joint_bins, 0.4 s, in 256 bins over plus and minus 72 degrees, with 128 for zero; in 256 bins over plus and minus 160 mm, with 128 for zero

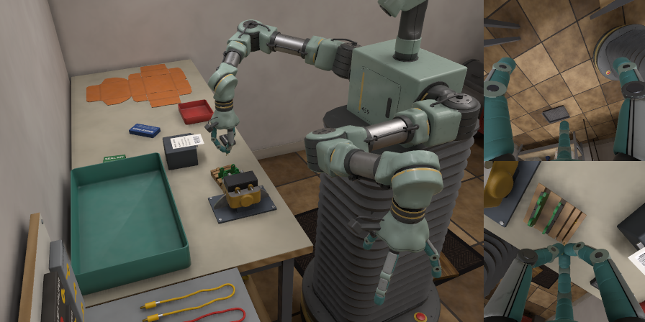R joints 104 58 -113 111 -112 85 -66, 470 -301 103, 4 6 -100, 4 -100 -6, 0, tips 0 -8 146, 7 4 146, -6 4 145. L joints 88 -9 69 104 31 143 119, 425 458 218, 0 0 -100, 0 -100 0, 142, tips 0 82 147, 71 -41 147, -71 -41 147. Torso joints 341. Base. Camera 942 893 903, -34 -76 -55, -90 43 -4

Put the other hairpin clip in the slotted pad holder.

121 128 128 127 125 121 131 0 128 129 128 129 128 128 127 128 129 128 128 128 128 128 128 128 255 128 128 128 128 128 128 128 128 128 128 128 128 128
